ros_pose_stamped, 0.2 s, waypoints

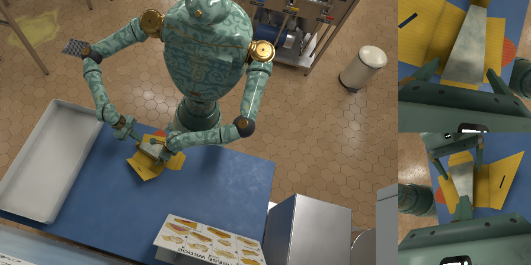R 464 -172 103, 2 62 -79, 100 -3 0, 0. L 468 -57 32, 0 -34 -94, -100 4 -1, 110. Base. Camera 911 184 1292, -44 -8 -90, -31 95 7
right_pose: {position: {x: 0.4642, y: -0.1720, z: 0.1033}, orientation: {x: -0.680, y: -0.657, z: -0.234, w: 0.228}}
right_gripper: {position: 0.0000}
left_pose: {position: {x: 0.4683, y: -0.0567, z: 0.0317}, orientation: {x: 0.682, y: -0.711, z: 0.126, w: 0.121}}
left_gripper: {position: 0.1098}
base: {forward: 0.0000, left: 0.0000, turn_left: 0.000}

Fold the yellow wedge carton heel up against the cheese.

right_pose: {position: {x: 0.4642, y: -0.1719, z: 0.1034}, orientation: {x: -0.680, y: -0.657, z: -0.234, w: 0.227}}
right_gripper: {position: 0.0001}
left_pose: {position: {x: 0.4692, y: -0.0245, z: 0.0307}, orientation: {x: 0.689, y: -0.718, z: 0.068, w: 0.067}}
